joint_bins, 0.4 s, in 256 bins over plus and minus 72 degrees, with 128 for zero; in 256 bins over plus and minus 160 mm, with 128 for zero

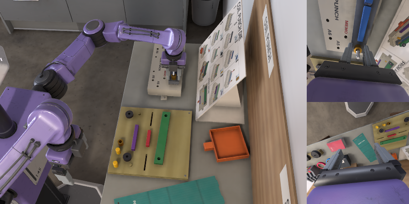R joints 159 29 71 89 97 138 -172, 346 -101 354, 0 1 -100, 1 100 1, 94. L joints 110 75 80 88 -42 -124 -28, 495 478 66, 0 0 -100, 99 11 0, 34. Torso joints 726. Base. Camera 678 -423 1148, -18 56 -81, 97 23 -6

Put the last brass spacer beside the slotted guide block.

128 128 128 128 128 128 128 255 131 127 128 127 132 124 131 91 128 128 128 128
